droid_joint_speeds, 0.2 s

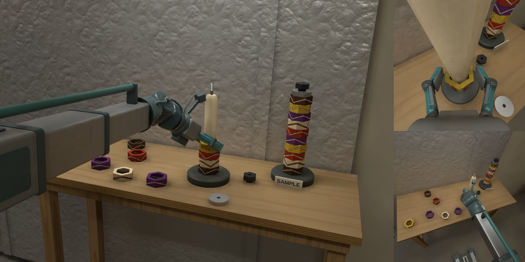R joints -1 85 163 168 -41 -43 -127, 994 -93 115, 69 -44 -58, -54 -84 0, 70. Torso joints 567. Camera -42 -410 506, 90 31 -31, 34 -94 3

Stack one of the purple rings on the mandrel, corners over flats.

[-0.09, -0.01, -0.049, -0.049, -0.07, -0.05, 0.10, 0.28, 0.000]
